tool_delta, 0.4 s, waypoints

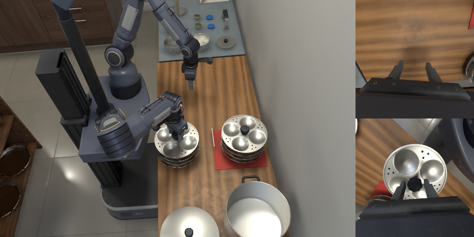R -92 1123 722, 0 100 0, -72 0 70, 48. L -16 1155 1042, 0 100 0, -16 0 -99, 60. Base. Camera 1276, -6 81 58, 100 7 0

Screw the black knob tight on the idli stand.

R500501500500500486452 L500500500500500500499 B500500500
